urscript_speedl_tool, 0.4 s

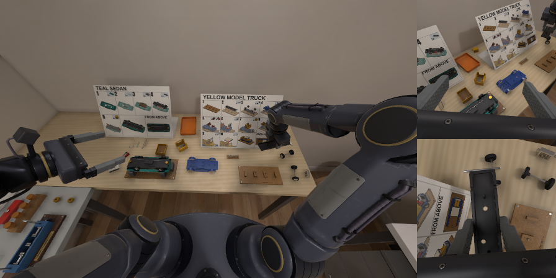R 322 552 421, 29 95 13, 28 4 -96, 39. L -296 352 251, 56 44 70, 73 13 -67, 110. Base. Camera 1496, 0 78 63, 100 0 0

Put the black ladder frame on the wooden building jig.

speedl(in_tool([-0.172, 0.118, 0.077, -0.33, 0.22, 0.63]), a=5) # right
rq_move(254) # right
speedl(in_tool([-0.001, -0.001, -0.001, 0.00, 0.00, 0.00]), a=5) # left
rq_move(0) # left
set_base([0.000, 0.000, 0.000])
